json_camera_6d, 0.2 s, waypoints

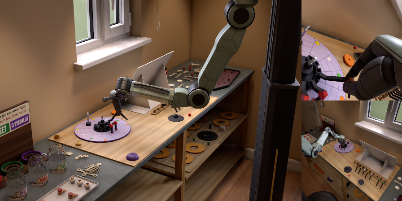R -166 53 2202, 6 79 60, -32 -56 77, 0, tips 20 44 148, 22 66 150, 8 54 76, -13 52 68. Base. Camera 979, 1 -93 -37
{"arm": {"position": [-0.166, 0.053, 2.202], "rotation": [-0.946, 0.240, -0.220, -0.320, -0.557, 0.766], "gripper": 0.000, "thumb": [0.020, 0.044, 0.148], "index": [0.022, 0.066, 0.150], "middle": [0.008, 0.054, 0.076], "ring": [-0.013, 0.052, 0.068]}, "base": [0.000, 0.000, 0.000]}

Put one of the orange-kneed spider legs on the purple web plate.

{"arm": {"position": [-0.169, 0.054, 2.201], "rotation": [-0.946, 0.240, -0.220, -0.319, -0.557, 0.766], "gripper": 0.000, "thumb": [0.022, 0.054, 0.145], "index": [0.024, 0.057, 0.146], "middle": [0.008, 0.054, 0.076], "ring": [-0.013, 0.052, 0.068]}, "base": [0.000, 0.000, 0.000]}
